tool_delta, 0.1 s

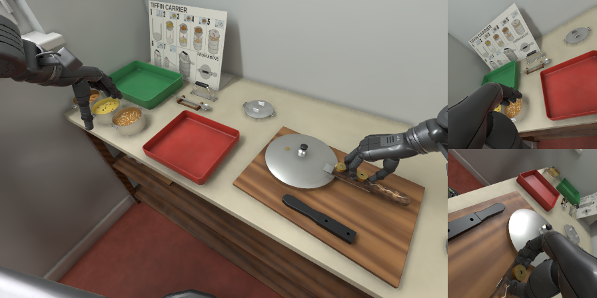R 325 493 330, 1 100 -1, -92 1 40, 27, tips 15 24 125, 24 65 126, 6 67 125, -10 41 57, -22 41 52. L -309 316 428, 0 100 0, -22 0 -97, 96, tips 15 12 123, 21 -106 124, 4 -106 125, -13 -107 122, -28 -104 102. Base. Camera 1368, -5 75 67, 100 7 0

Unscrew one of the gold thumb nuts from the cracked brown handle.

R500501498499500556510t500497500i500508500m500505500r500499506l501499505 L500500500500500500500 B500500500
